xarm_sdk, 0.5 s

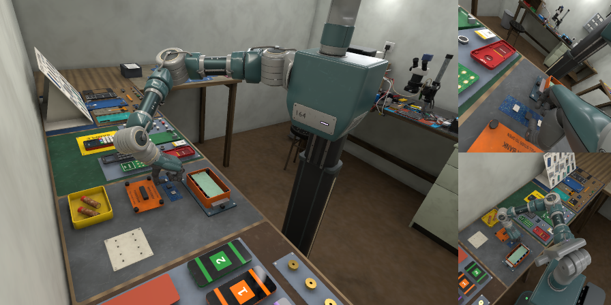R 395 -285 24, -1 0 -100, -98 22 1, 12, tips 18 28 106, 17 66 108, 7 44 74, -10 40 66, -22 39 60. Base. Camera 792 326 591, -64 -57 -52, -70 71 8
arm.set_servo_cartesian([395.2, -285.3, 23.6, 179.5, -0.1, -102.8])
arm.set_gripper_position(102)
arm.move_thumb(17.6, 28.2, 106.2)
arm.move_index(17.3, 66.0, 108.1)
arm.move_middle(6.5, 43.6, 74.5)
arm.move_ring(-9.9, 40.2, 66.1)
arm.move_little(-21.6, 38.8, 59.8)
base.move(0.0, 0.0, 0.0)

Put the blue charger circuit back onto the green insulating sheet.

arm.set_servo_cartesian([393.6, -285.0, 11.1, 179.5, -0.1, -102.8])
arm.set_gripper_position(105)
arm.move_thumb(17.2, 27.6, 106.5)
arm.move_index(16.9, 66.0, 107.9)
arm.move_middle(6.1, 43.7, 73.8)
arm.move_ring(-9.9, 40.3, 66.5)
arm.move_little(-21.3, 39.5, 59.1)
